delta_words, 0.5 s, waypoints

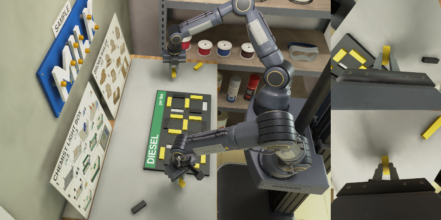R 48 1058 1130, 0 100 0, 100 0 3, 19. L 59 1064 534, -1 100 -1, -78 -1 -63, 19. Base. Camera 2008, 0 77 64, 100 -1 0

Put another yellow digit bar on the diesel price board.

R right 116 up 6 near 151 cw 6 close 9 L left 15 up 11 away 139 ccw 32 close 9
